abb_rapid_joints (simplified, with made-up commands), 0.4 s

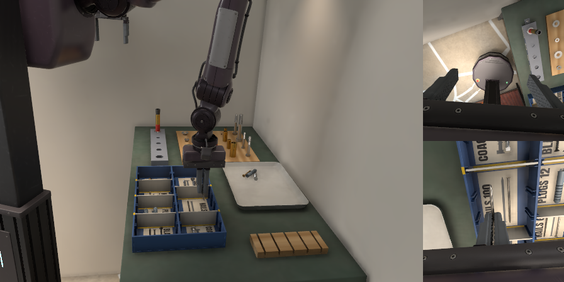R joints 16 107 -99 120 -7 -13 66, 87 -456 73, 0 0 -100, -39 92 0, 3. L joints 122 12 -114 85 -76 32 161, 509 36 397, 0 0 -100, 0 -100 0, 110. Torso joints 917. Base. Camera -765 -666 571, 90 20 -37, 24 -97 6
T_ROB_R: MoveAbsJ [15.8,107.4,-99.0,120.3,-7.4,-13.4,66.3], v10, fine, tool0;
T_ROB_R: g_MoveTo 2.9;
T_ROB_L: MoveAbsJ [121.9,11.6,-114.3,85.1,-75.8,32.5,160.9], v10, fine, tool0;
T_ROB_L: g_MoveTo 110.0;
Set_torso [917.4];
Set_base [0.0,0.0,0.0];

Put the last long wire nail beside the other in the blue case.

T_ROB_R: MoveAbsJ [14.4,97.5,-101.1,112.5,-3.5,-15.3,66.2], v150, fine, tool0;
T_ROB_R: g_MoveTo 0.4;
T_ROB_L: MoveAbsJ [121.9,11.8,-114.3,85.3,-75.8,32.4,160.9], v10, fine, tool0;
Set_base [0.0,0.1,0.0];
